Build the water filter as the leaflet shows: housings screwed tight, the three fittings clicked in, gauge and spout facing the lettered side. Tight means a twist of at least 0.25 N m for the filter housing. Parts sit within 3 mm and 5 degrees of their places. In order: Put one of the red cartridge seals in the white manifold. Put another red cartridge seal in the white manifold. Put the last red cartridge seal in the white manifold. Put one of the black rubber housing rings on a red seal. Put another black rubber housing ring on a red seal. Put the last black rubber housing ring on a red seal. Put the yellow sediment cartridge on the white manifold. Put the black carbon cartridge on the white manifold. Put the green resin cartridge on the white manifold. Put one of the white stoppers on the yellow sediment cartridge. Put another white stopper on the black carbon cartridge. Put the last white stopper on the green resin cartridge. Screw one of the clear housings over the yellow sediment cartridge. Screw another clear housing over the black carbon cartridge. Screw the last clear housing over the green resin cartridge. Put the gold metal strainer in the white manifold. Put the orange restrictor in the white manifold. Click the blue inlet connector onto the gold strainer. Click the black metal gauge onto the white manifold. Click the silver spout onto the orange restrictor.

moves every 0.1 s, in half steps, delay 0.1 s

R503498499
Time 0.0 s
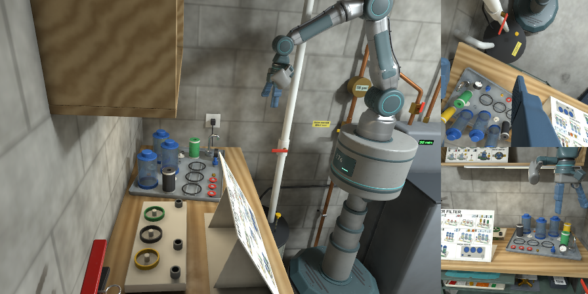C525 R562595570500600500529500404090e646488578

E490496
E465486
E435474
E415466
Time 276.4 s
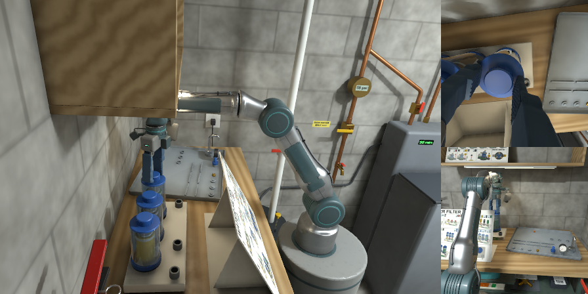C525 R453632472501600500525500597053e547576478

hold
R501498498500502500500
R499498496500502500478
R499498496
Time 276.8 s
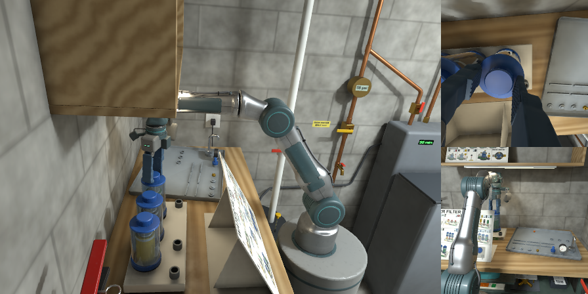C525 R453632471500600500525500597053e546576478

hold
hold
R504498499498506501500
R508498498498534501500
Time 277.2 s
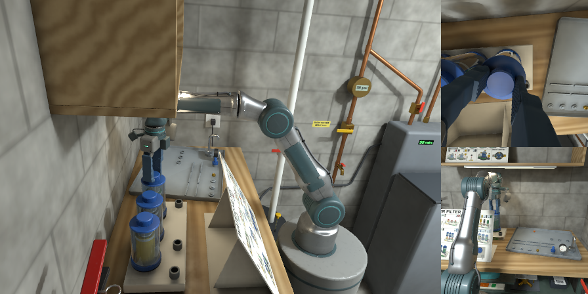C525 R452632471500600500526499597041e546576478

R513498496499564502500
R516498492499588503500
R518498488498602501500
R516498484496606501500
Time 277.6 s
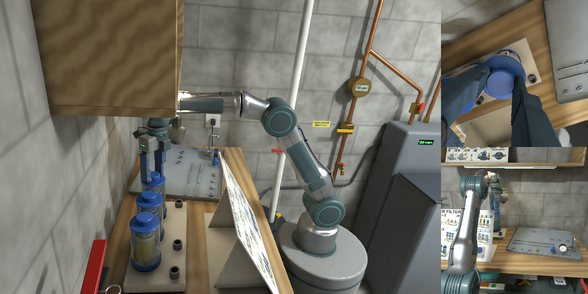C525 R455633470500600501571499570041e549574477

R512498482496608502500
R506498479496608503500
R504498478497608503500
R497498480498608504500
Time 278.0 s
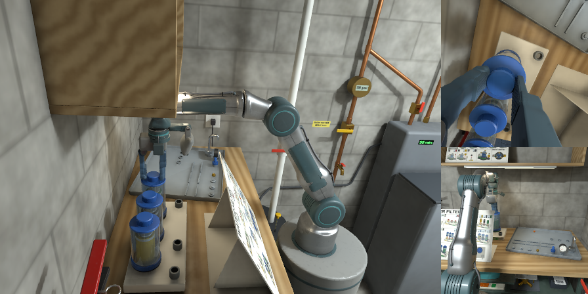C525 R457633466501600501600499495041e549574476

R495498481497608505500
R489498483498608505500
R486498485500608504500
R483498488500608503500
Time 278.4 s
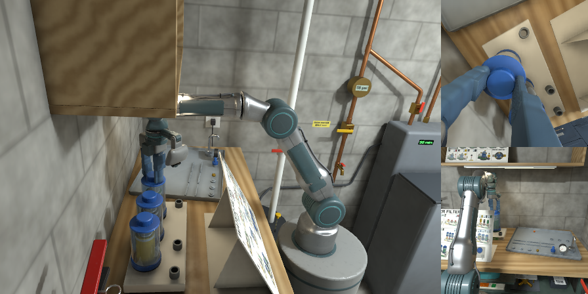C525 R455633462502600500564499423041e547576474

R483498493499606504500
R484498498500594504500
R486498501501576504511
R492498502502544502500
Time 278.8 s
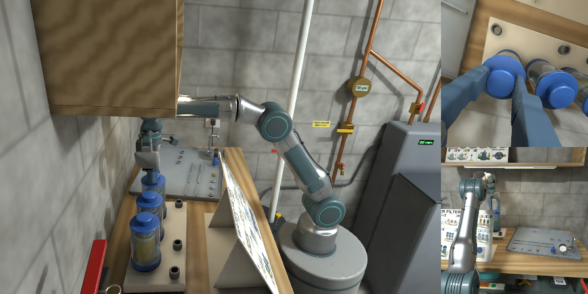C525 R451633460501600499495499400041e543579474

R498498502502514502500
hold
R504496501500494502500
R509494496500468502500
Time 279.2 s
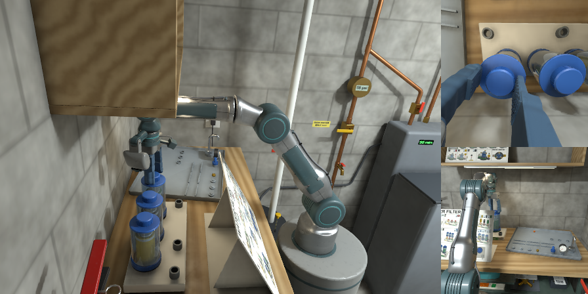C525 R450633460500600500482500402052e543579474

R515492493500436502500
R522494496500412500500
R526496506500398500500
R526496513500392500500
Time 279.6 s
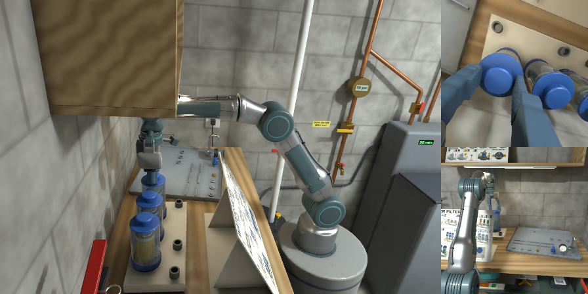C525 R453632459500600500534500406052e547576474

R523496517502392501500
R517498521503392500500
R514498522502392499500
R509498525500390500500
